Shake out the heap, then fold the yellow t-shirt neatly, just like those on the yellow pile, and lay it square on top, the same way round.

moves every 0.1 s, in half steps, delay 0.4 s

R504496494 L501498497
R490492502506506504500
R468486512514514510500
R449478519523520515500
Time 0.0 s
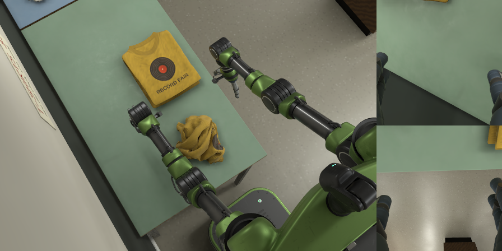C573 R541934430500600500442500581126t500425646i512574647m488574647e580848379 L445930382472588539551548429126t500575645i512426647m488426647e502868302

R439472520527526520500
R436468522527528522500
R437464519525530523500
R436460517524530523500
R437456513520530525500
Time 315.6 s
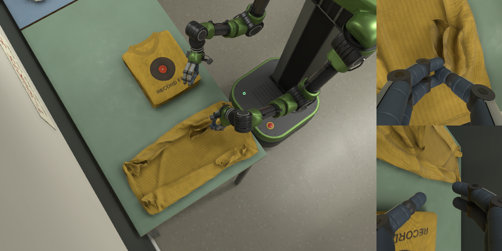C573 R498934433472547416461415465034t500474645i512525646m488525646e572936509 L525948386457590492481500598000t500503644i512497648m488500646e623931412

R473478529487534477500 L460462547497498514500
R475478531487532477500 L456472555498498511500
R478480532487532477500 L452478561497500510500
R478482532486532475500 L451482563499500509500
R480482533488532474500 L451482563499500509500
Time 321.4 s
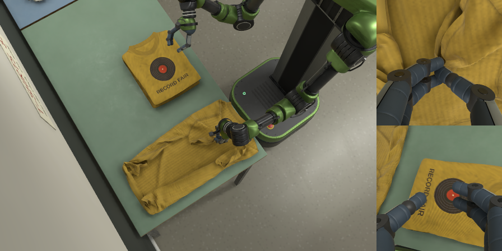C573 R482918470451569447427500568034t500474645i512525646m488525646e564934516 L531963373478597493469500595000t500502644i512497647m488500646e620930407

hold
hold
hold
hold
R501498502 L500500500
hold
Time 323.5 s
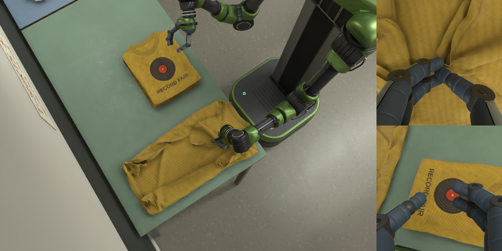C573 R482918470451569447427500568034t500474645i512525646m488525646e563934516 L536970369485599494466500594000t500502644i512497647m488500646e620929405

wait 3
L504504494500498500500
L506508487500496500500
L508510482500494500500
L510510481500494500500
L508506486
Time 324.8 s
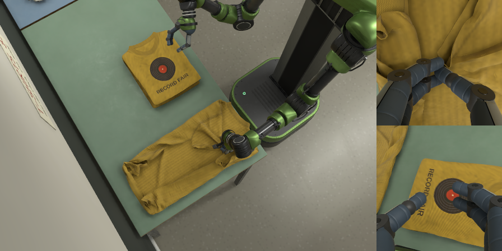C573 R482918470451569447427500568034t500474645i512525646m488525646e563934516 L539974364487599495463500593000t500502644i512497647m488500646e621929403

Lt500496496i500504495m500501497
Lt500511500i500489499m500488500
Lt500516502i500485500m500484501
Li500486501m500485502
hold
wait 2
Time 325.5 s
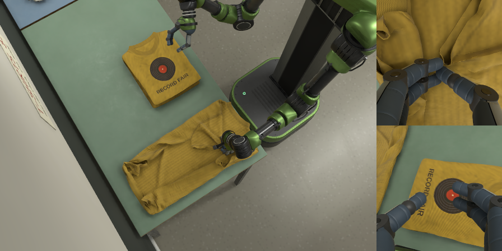C573 R482918470451569447427500568034t500474645i512525646m488525646e563934516 L539974364487599495462500593000t500507643i512494646m488495645e621929403

Lt500501500
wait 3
L501486502499498503500t500503500i500497500m500497500
L501474504498496505500t500504500i500496500m500496500
L501464504496496506500i500496500
L502460506496496508500
L501458504496496508500
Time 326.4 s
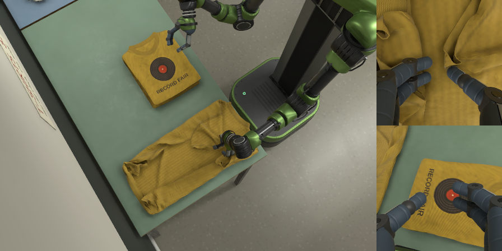C573 R482918470451569447427500568034t500474645i512525646m488525646e563934516 L539974364487599495462500593020t500519646i512482647m488482647e621929403

L501456502496496508500
L511456494495494510500
L522458485494490513500
L533458479494488513500
L536458476492488514500
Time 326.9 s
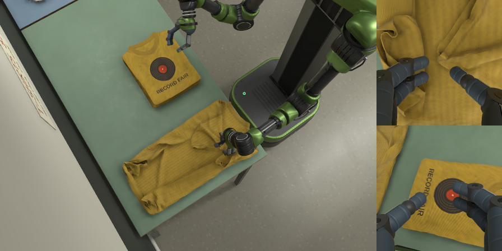C573 R482918470451569447427500568034t500474645i512525646m488525646e563934516 L539968365483598492460500592028t500523646i512478647m488479647e622930405

L536456476493488515500
L534460477492488514500
L525470482495492510500
hold
hold
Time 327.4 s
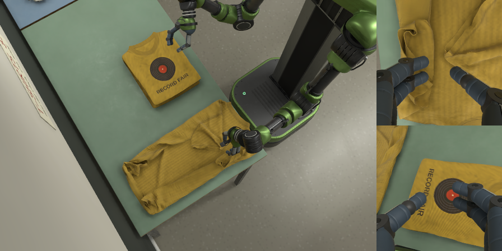C573 R482918470451569447427500568034t500474645i512525646m488525646e563934516 L542960362476596487454500589028t500523646i512478647m488479647e627932406

hold
hold
L503514490504494494500t500504500i500496500m500496500
L505528479508488488500t500505500i500495500m500494500
L506540470513484482500m500495500
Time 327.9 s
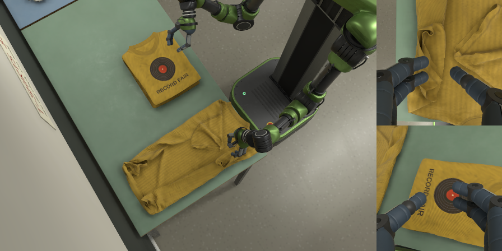C573 R482918470451569447427500568034t500474645i512525646m488525646e563934516 L546954358470594483450500587028t500523646i512478647m488479647e631933408

L506544466514482480500
L506546466514482480500
L507544467512482481500
L506540476508488486500
L503532486504492492500
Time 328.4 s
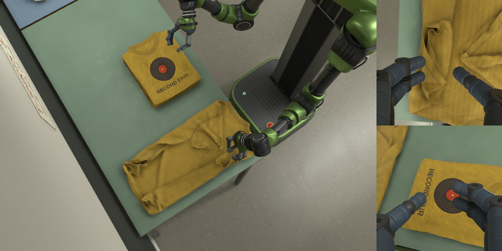C573 R482918470451569447427500568034t500474645i512525646m488525646e563934516 L547959355478596486445499583037t500527646i512474647m488474647e629932406

L502528495
L501524497
L502526499
L502524499
hold
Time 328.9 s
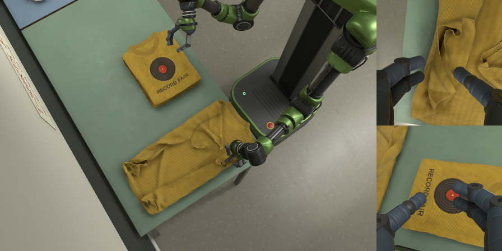C573 R482918470451569447427500568034t500474645i512525646m488525646e563934516 L548967350489599491437500578038t500528646i512473647m488473647e625930401

L502508499
hold
hold
hold
Lt500495500i500504500m500505500
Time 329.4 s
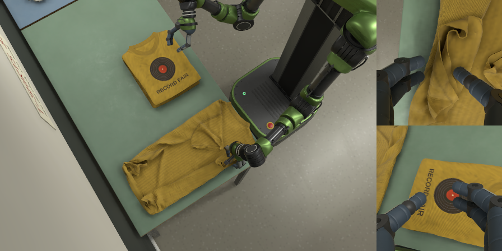C573 R482918470451569447427500568034t500474645i512525646m488525646e563934516 L548972349489599491437500577038t500528646i512473647m488473647e626930401

Lt500494500i500505500m500506500
Li500505500
Lt500494500i500505500m500506500
Lt500494500i500505500m500506500
Lt500494500i500505500m500506500
Lt500494500i500505500m500506500
Lt500494500i500505500m500506500
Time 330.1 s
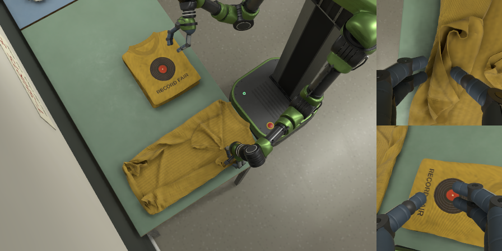C573 R482918470451569447427500568034t500474645i512525646m488525646e563934516 L548972349489599491437500577028t500523646i512477647m488478647e626930401

Lt500494500i500505500m500506500
Lt500494500i500505500m500506500
Lt500494500i500505500m500506500
Lt500494500i500505500m500506500
Lt500494500i500505500m500507500
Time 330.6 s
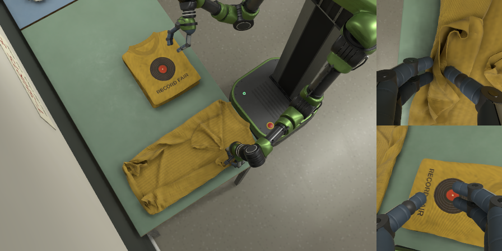C573 R482918470451569447427500568034t500474645i512525646m488525646e563934516 L548972349489599491437500577012t500514646i512484647m488486647e626930401

Lt500494499i500506499m500507499
Lt500494499i500506500m500507499
Lt500497499i500506500m500505498
Li500506500
Lt500492496i500505497m500508496
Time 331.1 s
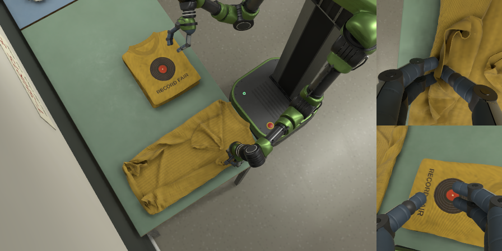C573 R482918470451569447427500568034t500474645i512525646m488525646e563934516 L548972349489599491437500577000t500507646i512491647m488493648e626930401

Lt500483491i500511494m500515493
Lt500475485i500517490m500521489
Lt500473484i500520490m500523488
Li500519490
hold
hold
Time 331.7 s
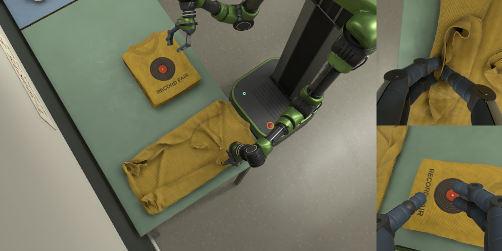C573 R482918470451569447427500568034t500474645i512525646m488525646e563934516 L548972349489599491437500577000t500506646i512495647m488494648e626930401

L500486504499502503500
L498472505496502506500
L498460507495502508500
L498456507493502509500
L499454509493504509500
L496454508491504510500
L496454508492504512500
L496458508493502511500
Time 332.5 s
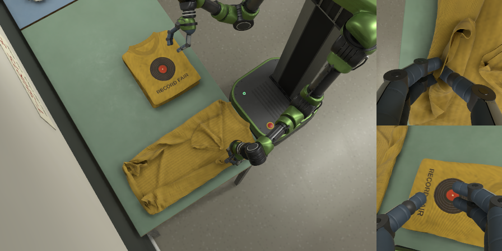C573 R482918470451569447427500568034t500474645i512525646m488525646e563934516 L547968350486598489437500578000t500506646i512495647m488494648e626930402

L500470504
L501482504497502503500
hold
hold
L500498500500500500500
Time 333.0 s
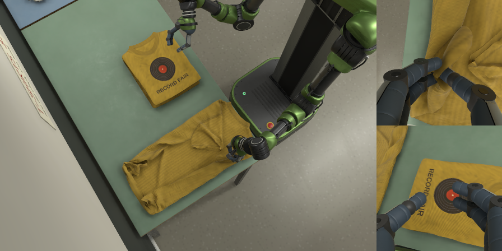C573 R482918470451569447427500568034t500474645i512525646m488525646e563934516 L546959351479596484439500579000t500506646i512495647m488494648e628931404

hold
hold
L503500501
hold
hold
hold
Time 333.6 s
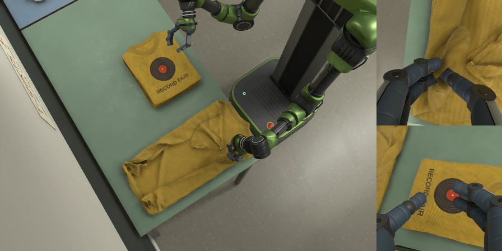C573 R482918470451569447427500568034t500474645i512525646m488525646e563934516 L546958351478596483440500580000t500506646i512495647m488494648e628931404

L494478496496500506500
L485456493490500512500
L477440489487500518500
L474434488486500520500
L474434488484500521500
L473434491486500520500
L465444503489500515500
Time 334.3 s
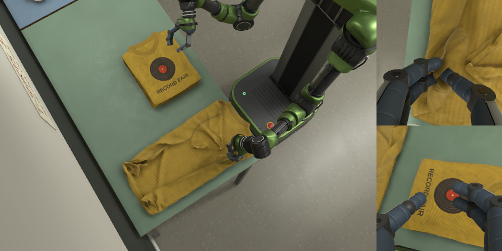C573 R482918470451569447427500568034t500474645i512525646m488525646e563934516 L545956351476595481440500580000t500506646i512495647m488494648e628931404

L457456516492502512500
L448466528
L446474533496504506500
L451488535
L456502538500504500500
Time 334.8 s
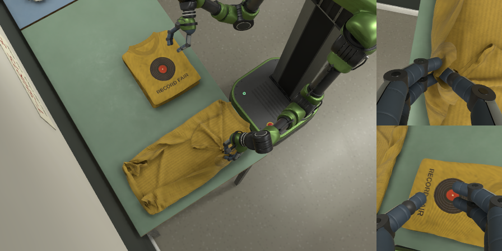C573 R482918470451569447427500568034t500474645i512525646m488525646e563934516 L539943349464589473440500580000t500506646i512495647m488494648e626931403

L459512539501504497500
L462518540503504497500
L462522542505504496500
L464522541505504496500
L466528540506506493500
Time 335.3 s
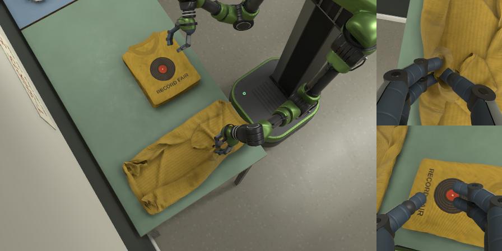C573 R482918470451569447427500568034t500474645i512525646m488525646e563934516 L529939355460587471441500581000t500506646i512495647m488494648e622930404

L469534537505504492500
L471540536507504489500
L474544533508504488500
L475544535508504488500
L476544532508504488500
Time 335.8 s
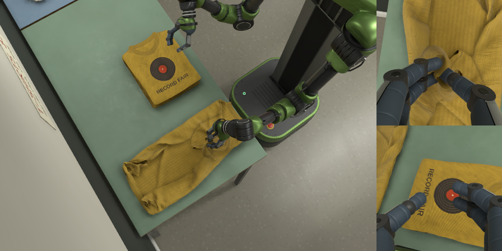C573 R482918470451569447427500568034t500474645i512525646m488525646e563934516 L521943363462589475444500583000t500506646i512495647m488494648e618929405

L477544530507504489500
L481546524507502489500
L485548523507500489500
L486546520507500491500
L492532514
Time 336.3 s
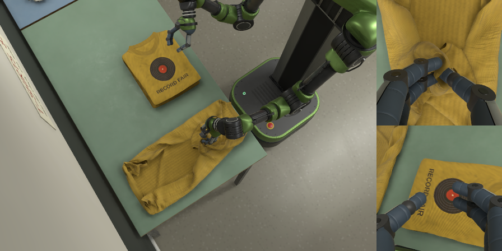C573 R482918470451569447427500568034t500474645i512525646m488525646e563934516 L515952370469593480446500584000t500506646i512495647m488494648e613927406

L496518508
hold
hold
hold
hold
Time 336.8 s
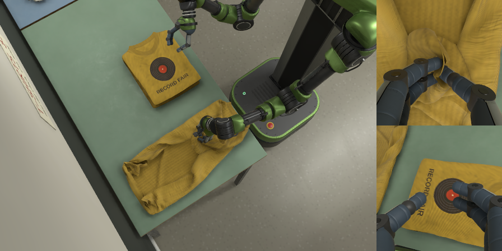C573 R482918470451569447427500568034t500474645i512525646m488525646e563934516 L511962374476596485447500585000t500506646i512495647m488494648e610925406

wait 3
L509504501501500497500
L513508501502500495500
L518514502504500492500
L520514501504500494500
L522516501504500494500
L522516501504500494500
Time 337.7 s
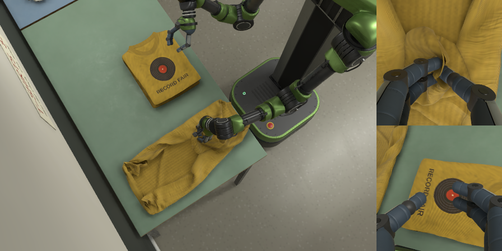C573 R482918470451569447427500568034t500474645i512525646m488525646e563934516 L511963375476596485447500585000t500506646i512495647m488494648e610925406

L518520502505500492500
L515526505505500492500
L511530507505500492500
L511530507504500492500
L508520504
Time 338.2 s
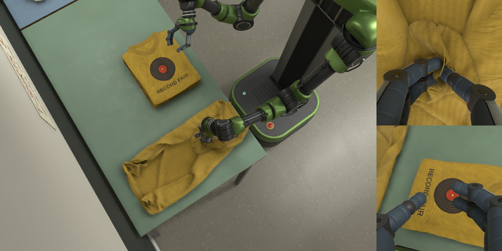C573 R482918470451569447427500568034t500474645i512525646m488525646e563934516 L515966375481597488447500585000t500506646i512495647m488494648e611926406

L505510502501500497500
hold
L503500501
hold
hold
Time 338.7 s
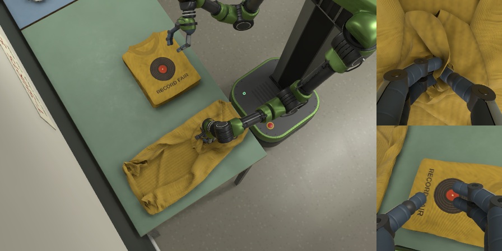C573 R482918470451569447427500568034t500474645i512525646m488525646e563934516 L517972376487599491447500585000t500505646i512495647m488495648e611926406

Lt500478487i500515492m500519490
Lt500493494i500502496m500505495
Lt500512498i500488499m500490498
Lt500517500i500487500m500483499
Lt500521501i500481501m500481500
Lt500512501i500488501m500488501
Lt500504500i500494500
Li500499500m500499500
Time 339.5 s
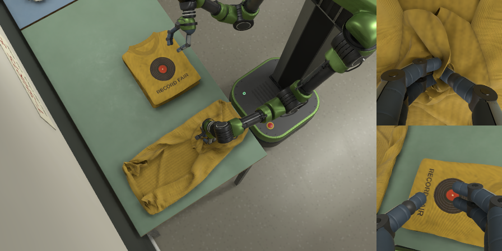C573 R482918470451569447427500568034t500474645i512525646m488525646e563934516 L517972376487599491447500585000t500507644i512493645m488493646e611926406

hold
Lt500496499i500503500m500503499
Lt500494498i500505499m500505499
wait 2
Lt500500501m500501500
Lt500501501i500499501
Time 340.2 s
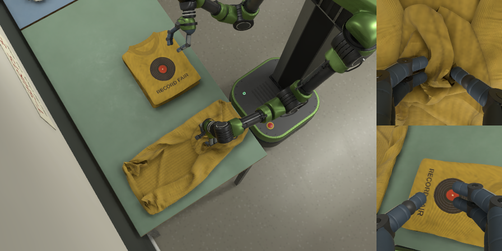C573 R482918470451569447427500568034t500474645i512525646m488525646e563934516 L517972376487599491447500585030t500524645i512477646m488477646e611926406

Lt500502501m500499501
Rt500499500i500501500m500501500
Rt500497500i500503500m500503500 L503490501499500503500t500502501i500499501m500499501
L503476501498500505500t500505501i500496500m500496500
L504462500495500508500t500507501i500493500m500493500
L504456500493500511500t500507500i500493500m500493500
L503454501493500511500
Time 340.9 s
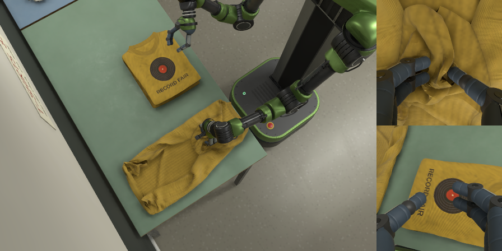C573 R482918470451569447427500568035t500474645i512525646m488526646e563934516 L517972376487599491447500585024t500521645i512480646m488480646e611926406

L503454501493500511500
L515448499492500512500
L535438496490500514500
R511500477504502499500 L555430494489500517500
R525502442507504495500 L566426493488500519500
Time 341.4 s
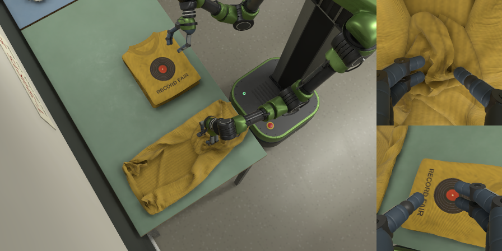C573 R482918470451569447427500568040t500471645i512528647m488528646e563934516 L517965377481597488447500585039t500528645i512473647m488473647e613927407

R541504410509506495500 L570426493488500519500
R553504395511506494500 L569426491488500519500
R560502392509508495500 L567426492488500519500
R567500394507508495500 L567424492488500519500
R573496398506508498500 L567424492488500519500
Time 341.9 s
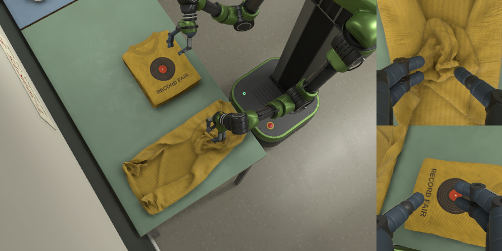C573 R484919465451571449427500569040t500471645i512528647m488528646e564934515 L525952375470593481447500585040t500529645i512473647m488472647e620930410

R577494403504508499500 L568426494488500519500
R584490409502506499500 L566428495488500519500
R587488414500506500500 L560430495489500517500
R593486418498506501500 L556432496490500514500
R597484421496506500500 L554434497490500514500
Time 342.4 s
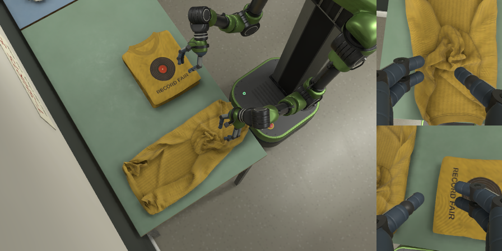C573 R496919444451576457431497573040t500471645i512528647m488528646e568935509 L538937373457586473447500585040t500529645i512473647m488472647e631934414

R601482426494506500500 L555434499490500514500
R603480434494506500500 L555434499490500514500
R586482449494504500500 L544446498
R555488471 L528466500496500506500
R526494488
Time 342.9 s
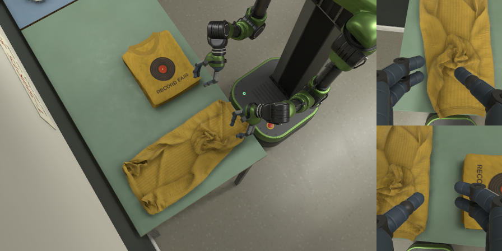C573 R514917426449576459435498576040t500471645i512528647m488528646e574935505 L550923372448579467447500585040t500529645i512473647m488472647e638936416

hold
hold
R501498502
hold
hold
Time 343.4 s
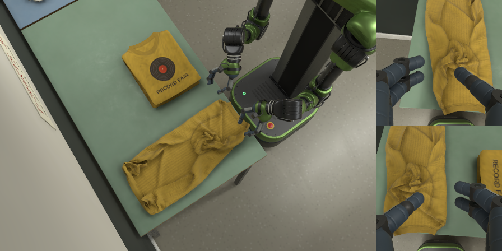C573 R527915418448574458437500578040t500471645i512528647m488528646e578936504 L556914371443574465447500585040t500529645i512473647m488472647e640936417

hold
L501498504
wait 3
R486504492504494511500 L502500489500498500500
R472508483508486521500t500505499i500496499m500496499 L503502473500496500500
R461512476510482528500t500503500i500497500m500497500 L505504462
R458514473512480532500t500506499i500495499m500495499 L505506457498494501500
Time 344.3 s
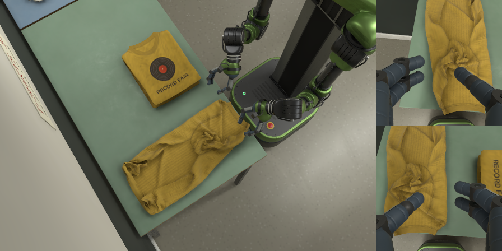C573 R527914418448574458437500578040t500471645i512528647m488528646e578936504 L556914372443574464447500585040t500529645i512473647m488472647e640936417

R460516472514478531500t500500501i500499501m500499501 L505504457
R462514472514478531500t500505499i500496499m500496499 L507504457497494499500
R464514471514476531500t500498501i500501501m500501501 L507504457499494498500
R464514471514476531500 L509504456499494498500
R465516470514474531500 L509504456500494500500
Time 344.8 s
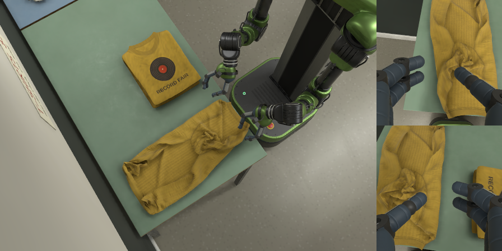C573 R520916414441569457431485571032t500476645i512524646m488524646e577935502 L557915366444574463445500583040t500529645i512473647m488472647e639936415

R468516471515474529500i500501500m500501500 L511502455500494500500
R472516470515474529500 L511502455500494500500
R474516469515474529500 L512502457498494501500
R474518471514472527500 L512504457498494501500
R476516470514472527500 L514504456498494501500
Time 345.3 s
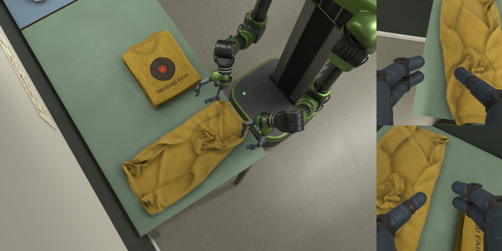C573 R512920408435560453426463556033t500474646i512525647m488525647e574934499 L558916356446574461441501581040t500529645i512473647m488472647e638935412

R479518472516472526500 L516502456500494500500
R481520471516470526500 L516502458500494500500
R483520470515470524500 L516502458499494498500
R483520470515470524500 L518502457499494498500
R485522471515470522500 L518502457500494500500
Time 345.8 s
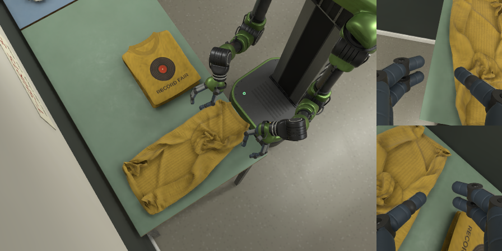C573 R507923401434552446426444537034t500474646i512525647m488525647e572933496 L560917347447574458438501579040t500529645i512473647m488472647e637934408

R488524473515468522500 L518502457498494501500
R490524474515468522500 L521502458498494501500
R491526476517466522500 L521502458
R493526475516466520500 L523502459500494500500
R495528476516466520500 L523502459500494500500
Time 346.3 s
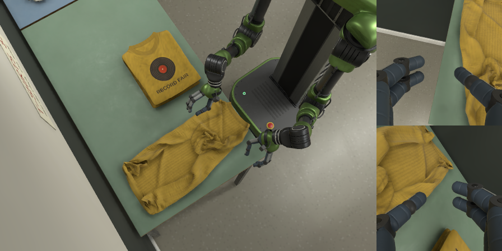C573 R503928394438548438431429514034t500474646i512525647m488525647e570932492 L564918338450574456435501576040t500529645i512473647m488472647e637933404

R498528477515466518500 L523502459500494500500
R499530479515466518500 L525500459500494500500
R499530481517464517500 L525502459500494500500
R501532480516464515500 L525500459498494501500
R502532482516464515500 L527500458498494501500
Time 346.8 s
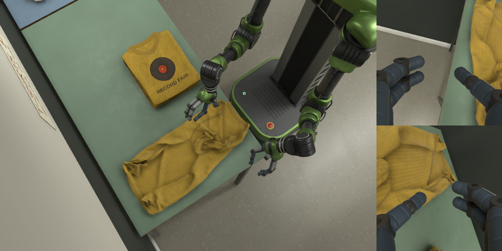C573 R501933388446546429442419491034t500474646i512525647m488525647e567931489 L568919329451574454432501574040t500529645i512473647m488472647e637932401

R505534485516464513500 L528500460498494501500
R506534487516462513500 L530500461500494500500
R507534489516462513500 L530500461500494500500
R510534492516462513500 L530500461500494500500
R511536494515462511500 L530500461500494500500
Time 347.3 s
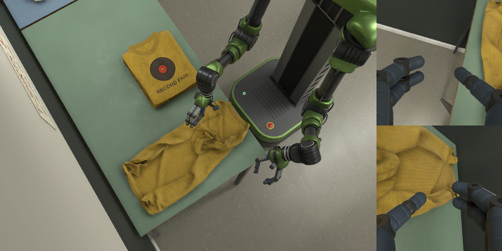C573 R502940384460549423457416468034t500474646i512525647m488525647e565929486 L573919320453574452430501571040t500529645i512473647m488472647e638931397

R511536496514462510500 L533500462500494500500
R512536498516460509500 L534500464498494501500
R513536501516460509500 L534500464498494501500
R514536503515460507500 L535500463498494501500
R515536505515460507500 L535500463500494500500
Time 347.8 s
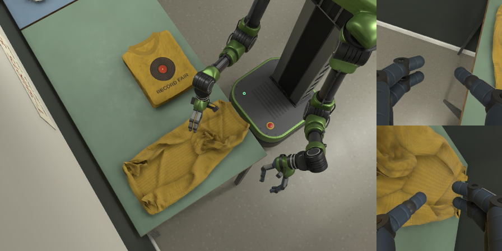C573 R504947381476555420475417450034t500474646i512525647m488525647e563927484 L579920311454574450427500568040t500529645i512473647m488472647e639930393

R515536507515460505500 L536500465500494500500
R517536511515460505500 L536498465500494500500
R518536513515458505500 L538498464498494501500
R518534515514458503500 L539498466498494501500
R517534517514458503500 L541500466498494501500
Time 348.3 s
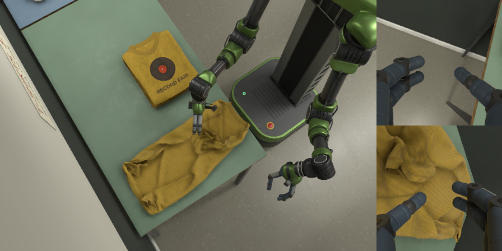C573 R507955381495563422496422437034t500474646i512525647m488525647e560925481 L586920303456574448424500565040t500529645i512473647m488472647e641929389

R518532521515458501500 L541498468500494500500
R517530522515460501500 L539498468501494502500
R513520517511472500500 L528498479
hold
hold
